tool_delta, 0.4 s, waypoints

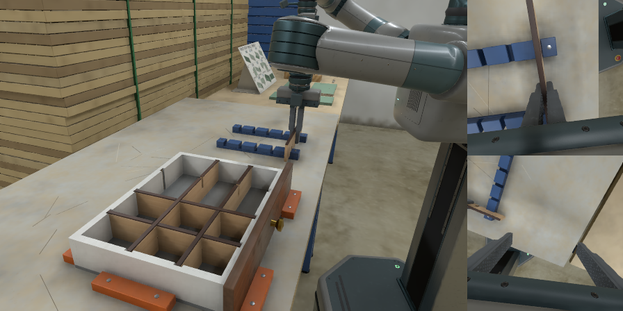R 261 183 1279, 0 100 0, 9 0 100, 128. L 205 393 995, 0 100 0, 94 0 -35, 7. Base. Camera 426, 1 42 91, 100 -1 0

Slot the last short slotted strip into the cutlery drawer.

R500500500 L500500481500500500493 B500500500
